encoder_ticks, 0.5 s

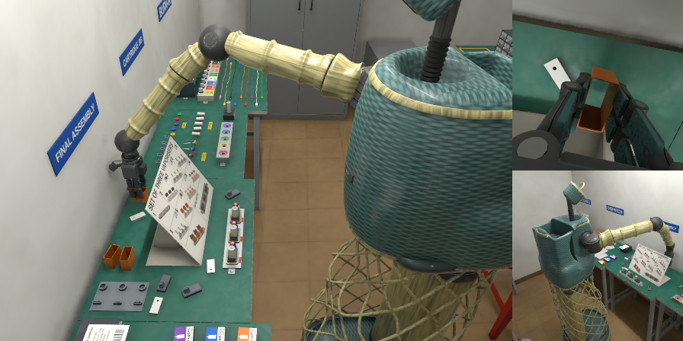R joints 104 30 19 69 -40 -41 20, 862 -458 83, 0 0 -100, -24 -97 0, 29. Torso joints 812. Base. Camera 535 809 1104, -9 -79 -60, -99 11 0
3229,2395,2265,2832,1591,1576,2280,29,812,0,0,2048

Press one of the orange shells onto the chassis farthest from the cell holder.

3372,2438,2270,2943,1518,1504,2138,17,813,0,0,2048
